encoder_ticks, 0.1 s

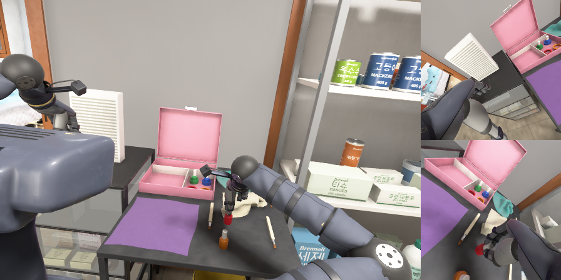R joints 139 76 -118 122 81 -79 54, 474 -337 95, 0 0 -100, 99 -14 0, 6, tips 16 35 125, 24 56 125, 6 57 126, -10 41 57, -22 41 52. L joints 134 38 -86 97 97 -97 59, 482 147 287, 0 0 -100, -100 0 0, 96, tips 15 12 123, 21 -106 124, 4 -106 125, -13 -107 122, -28 -104 102. Torso joints 453. Base. Camera -154 -187 545, 94 -10 -33, -7 -99 9
3633,2907,708,3435,2968,1153,2661,6,16,35,125,24,56,125,6,57,126,-10,41,57,-22,41,52,3575,2485,1066,3149,3148,939,2719,96,15,12,123,21,-106,124,4,-106,125,-13,-107,122,-28,-104,102,453,0,0,2048

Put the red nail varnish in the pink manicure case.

3652,2852,724,3379,3013,1138,2648,0,16,46,121,23,51,124,6,50,122,-10,42,56,-21,41,52,3574,2486,1066,3147,3148,939,2718,96,15,12,123,21,-106,124,4,-106,125,-13,-107,122,-28,-104,102,453,0,0,2048
